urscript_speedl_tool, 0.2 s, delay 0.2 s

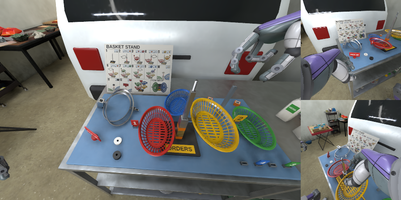R 224 128 229, -38 85 -37, -52 13 84, 41, tips 15 19 124, 23 75 126, 7 74 125, -10 40 66. L -368 325 59, 49 87 -8, -15 0 -99, 15, tips 15 -32 125, 24 -61 125, 7 -62 125, -10 -40 66. Base. Head -11 44. Camera 1273, 0 69 72, 100 0 0

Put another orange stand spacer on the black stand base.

speedl(in_tool([-0.072, -0.014, -0.018, -0.16, 0.04, 0.69]), a=5) # right
rq_move(146) # right
set_thumb([0.000, 0.000, 0.000]) # right
set_index([0.000, 0.000, 0.000]) # right
set_middle([0.000, 0.000, 0.000]) # right
set_ring([0.000, 0.000, 0.000]) # right
speedl(in_tool([0.000, 0.000, 0.000, 0.00, 0.00, 0.00]), a=5) # left
rq_move(216) # left
set_thumb([0.000, 0.000, 0.000]) # left
set_index([0.000, 0.000, 0.000]) # left
set_middle([0.000, 0.000, 0.000]) # left
set_ring([0.000, 0.000, 0.000]) # left
set_base([0.000, 0.000, 0.00])
set_head([0.00, 0.00])
